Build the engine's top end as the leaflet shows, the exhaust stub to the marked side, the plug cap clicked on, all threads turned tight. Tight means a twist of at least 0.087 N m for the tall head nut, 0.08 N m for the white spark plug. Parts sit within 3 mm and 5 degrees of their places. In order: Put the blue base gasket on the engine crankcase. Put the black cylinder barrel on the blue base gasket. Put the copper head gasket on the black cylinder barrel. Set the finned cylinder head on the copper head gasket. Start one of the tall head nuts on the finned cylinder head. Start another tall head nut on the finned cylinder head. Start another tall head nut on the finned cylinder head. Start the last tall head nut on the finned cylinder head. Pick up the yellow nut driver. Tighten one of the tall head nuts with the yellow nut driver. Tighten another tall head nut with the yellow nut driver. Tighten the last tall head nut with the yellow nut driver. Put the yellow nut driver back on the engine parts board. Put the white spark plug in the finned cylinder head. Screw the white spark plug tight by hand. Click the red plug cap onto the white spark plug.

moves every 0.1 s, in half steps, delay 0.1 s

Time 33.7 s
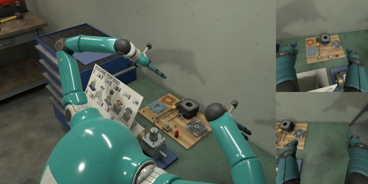C537 R592680427550571550571500430126t500425646i512574647m488574647e569647323 L521669512565569533548496412126t500575645i512426647m488426647e414641515

L478500548494486497500e477514501
L477500549494486497500e475518504
L474504549491486498500e475520504
L473506551490488496500e476522505
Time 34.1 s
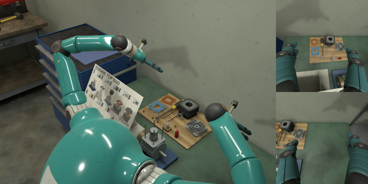C537 R592680427550571550571500430126t500425646i512574647m488574647e569647323 L516669523563569535556491417126t500575645i512426647m488426647e409645516

L474510552487488496500e478524507
L476514551487488496500e479526508
L475520548486488498500e482528511
L478522545486490498500e484530512
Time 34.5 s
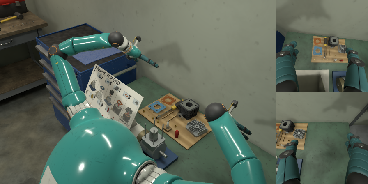C537 R592680427550571550571500430126t500425646i512574647m488574647e569647323 L511671533562571534562482424126t500575645i512426647m488426647e404650518

L482528543483492498500e488532513
L485532540483492498500e492534515
L489536536482494499500e497534516
L496540529482496499500e502534518
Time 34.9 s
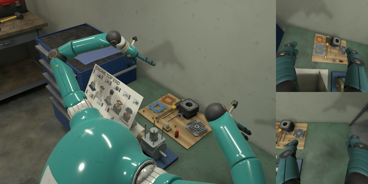C537 R592680427550571550571500430126t500425646i512574647m488574647e569647323 L507678542561574528566472431126t500575645i512426647m488426647e401657521

L503544524482498499500e507534519
L509546519483500501500e511532521
L515550513482502502500e518528522
L522546506482504502500e522528523
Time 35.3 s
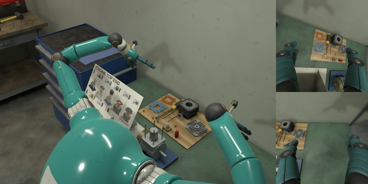C537 R592680427550571550571500430126t500425646i512574647m488574647e569647323 L509687547561577518567463435126t500575645i512426647m488426647e402665525

L524550500482506505500e529528524
L529550494483508506500e534522522
L532548489486510506500e538516521
L535544486489510509500e539510519
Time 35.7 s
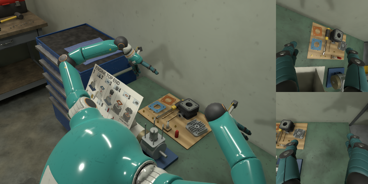C537 R592680427550571550571500430126t500425646i512574647m488574647e569647323 L514698546558581505565457437126t500575645i512426647m488426647e408670530

L536542481491510510500e545508519
L536540478491512510500e545504516
L534540477492512512500e545498513
L533534476496512513500e549492512
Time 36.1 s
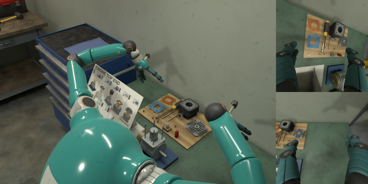C537 R592680427550571550571499430126t500425646i512574647m488574647e569647324 L522707541552585494563457435126t500575645i512426647m488426647e417672534

L530530476499512513500e549488509
L527528479499512513500e544482505
L525524482501510514500e544476502
L520520483504510514500e543476501
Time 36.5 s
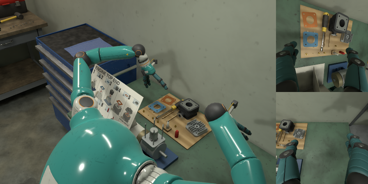C537 R592680427550571550571499430126t500425646i512574647m488574647e569647324 L527713536543589489561462430126t500575645i512426647m488426647e427670536

L516518485505508515500e540474498
L512516489506508514500e537470495
L510510492508506512500e532472494
L507506498508506512500e531472493
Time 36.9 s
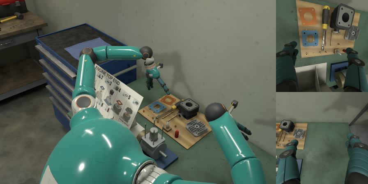C537 R592680427550571550571500430126t500425646i512574647m488574647e569647323 L531717533532594490559472424126t500575645i512426647m488426647e436664536

L504506501509504514500e531468490
L502502504511504512500e525464487
L499498507509502511500e522468488
L498496509509502511500e519470488
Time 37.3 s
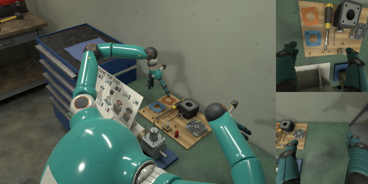C537 R592680427550571550571500430126t500425646i512574647m488574647e569647323 L531718534523597496559483421126t500575645i512426647m488426647e442657533

L496496510510502509500e516472488
L496494510509500508500e514474488
L496494510507500507500e511476488
L495494509507500507500e509480490
